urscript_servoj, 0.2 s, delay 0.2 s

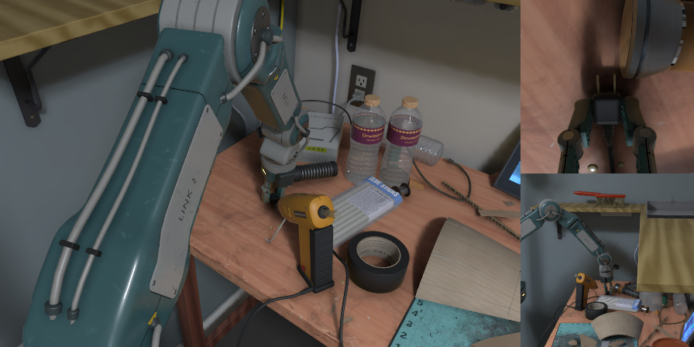R joints -27 49 90 16 33 125, 536 293 22, 7 20 -98, 94 -35 -1, 22. Base. Camera 12 -219 617, 55 58 -59, 72 -69 0
servoj([-0.4662, 0.8601, 1.5749, 0.2757, 0.5683, 2.1763])
rq_move(176)
set_base([0.000, 0.000, 0.0000])

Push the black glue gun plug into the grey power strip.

servoj([-0.4658, 0.8602, 1.5796, 0.3816, 0.6120, 1.8158])
rq_move(186)
